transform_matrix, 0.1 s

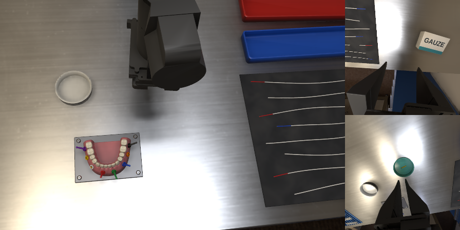R 267 -259 62, 4 -1 -100, 1 100 -1, 14. L 399 296 114, -2 2 -100, 1 100 2, 75. Camera 566 -287 564, -36 10 -93, 1 99 11
right matrix: -0.999 0.013 0.036 0.267 0.013 1.000 -0.006 -0.259 -0.036 -0.005 -0.999 0.062; gripper: 0.014
left matrix: -1.000 0.010 -0.024 0.399 0.009 1.000 0.021 0.296 0.024 0.021 -0.999 0.114; gripper: 0.075

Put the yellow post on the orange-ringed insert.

right matrix: -0.999 0.006 0.040 0.268 0.006 1.000 -0.005 -0.258 -0.040 -0.005 -0.999 0.062
